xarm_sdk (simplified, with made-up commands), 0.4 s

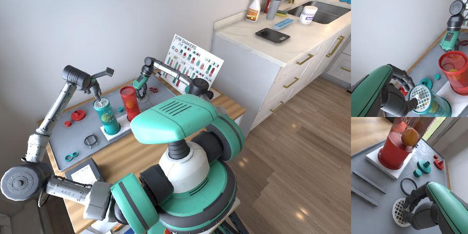R 684 -140 29, -1 -1 -100, -1 100 -1, 4, tips 15 38 124, 24 56 125, 7 57 125, -9 41 58, -21 40 52. L 565 114 258, 6 -3 -100, -96 26 -6, 22, tips 15 -29 124, 24 -65 125, 6 -66 125, -10 -40 66, -21 -39 60. Base. Camera -116 193 786, 53 -39 -75, -61 -79 -2
right.set_servo_cartesian([683.6, -140.4, 28.9, -179.7, -0.5, -179.7])
right.set_gripper_position(33)
right.move_thumb(15.0, 37.8, 124.0)
right.move_index(23.8, 55.7, 125.0)
right.move_middle(6.5, 57.2, 124.6)
right.move_ring(-9.4, 40.5, 57.6)
right.move_little(-21.4, 40.5, 52.2)
left.set_servo_cartesian([564.7, 113.8, 258.4, -176.3, -0.5, -105.2])
left.set_gripper_position(192)
left.move_thumb(14.9, -28.6, 124.2)
left.move_index(23.5, -65.1, 125.2)
left.move_middle(5.9, -65.6, 125.2)
left.move_ring(-9.5, -40.2, 65.9)
left.move_little(-21.2, -39.0, 59.7)
base.move(0.0, 0.0, 0.0)

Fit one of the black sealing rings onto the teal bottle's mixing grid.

right.set_servo_cartesian([684.0, -140.4, 33.9, -179.7, -0.5, -179.7])
right.set_gripper_position(0)
right.move_thumb(16.0, 45.3, 121.8)
right.move_index(22.7, 51.4, 123.5)
right.move_middle(6.3, 53.3, 123.0)
right.move_ring(-9.9, 41.1, 57.0)
right.move_little(-21.1, 40.5, 52.0)
left.move_thumb(15.0, -28.5, 124.2)
left.move_index(23.5, -65.2, 125.2)
left.move_middle(5.9, -65.7, 125.1)
left.move_ring(-9.5, -40.3, 65.9)
left.move_little(-21.1, -39.0, 59.7)
base.move(0.0, 0.1, 0.0)
